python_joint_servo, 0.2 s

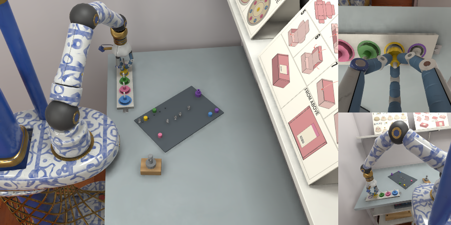R joints -68 45 0 88 0 47 8, 255 486 58, 0 0 -100, 50 87 0, 10, tips 0 -13 146, 12 7 147, -11 7 146. Torso joints 554. Base. Camera 337 -819 1220, 7 65 -76, 99 -10 0
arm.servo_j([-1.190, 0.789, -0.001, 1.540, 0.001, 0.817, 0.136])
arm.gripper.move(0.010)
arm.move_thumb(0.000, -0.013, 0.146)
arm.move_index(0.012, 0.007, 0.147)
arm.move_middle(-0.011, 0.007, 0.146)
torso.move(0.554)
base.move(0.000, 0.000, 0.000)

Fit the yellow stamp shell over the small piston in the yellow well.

arm.servo_j([-1.189, 0.800, 0.000, 1.546, 0.001, 0.799, 0.136])
arm.gripper.move(0.000)
arm.move_thumb(0.000, -0.003, 0.141)
arm.move_index(-0.004, -0.001, 0.138)
arm.move_middle(0.002, 0.001, 0.139)
